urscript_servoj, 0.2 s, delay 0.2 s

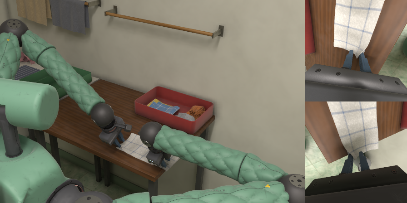R joints 96 52 -95 141 64 -86 0, 588 -151 30, 47 0 -88, 88 0 47, 20. L joints 125 34 -124 138 70 -66 17, 587 77 30, 47 0 -88, -88 0 -47, 20. Torso joints 456. Camera -357 -710 903, 73 48 -48, 56 -83 2
servoj([1.6820, 0.9108, -1.6594, 2.4538, 1.1166, -1.5096, -0.0034]) # right
rq_move(209) # right
servoj([2.1798, 0.5916, -2.1722, 2.4107, 1.2145, -1.1468, 0.2966]) # left
rq_move(209) # left
set_torso([0.456])

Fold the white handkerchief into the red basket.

servoj([1.6953, 0.9167, -1.6373, 2.4652, 1.1966, -1.5221, -0.0060]) # right
servoj([2.1975, 0.6010, -2.1535, 2.4192, 1.2990, -1.1468, 0.2607]) # left
